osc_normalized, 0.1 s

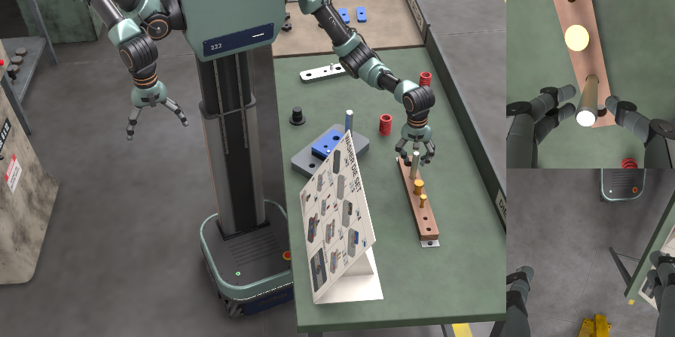R 397 -332 1360, 0 0 -100, 0 100 0, 126, tips 0 -75 146, 12 74 147, -12 74 147. L 513 421 1037, 4 5 -100, -59 -81 -7, 33, tips 0 25 145, 12 -24 146, -12 -25 146. Base. Camera 1628 -456 2358, -68 21 -70, 36 93 -7

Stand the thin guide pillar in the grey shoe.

[0.000, 0.000, 0.000, 0.000, 0.000, 0.000, -1.00, 0.000, 0.000, 0.000, 0.000, 0.000, 0.000, 0.000, 0.000, 0.000, -0.001, -0.002, -0.029, 0.000, 0.000, 0.000, 0.47, 0.000, 0.000, 0.000, 0.000, 0.000, 0.000, 0.000, 0.000, 0.000, 0.000, 0.000, 0.000]
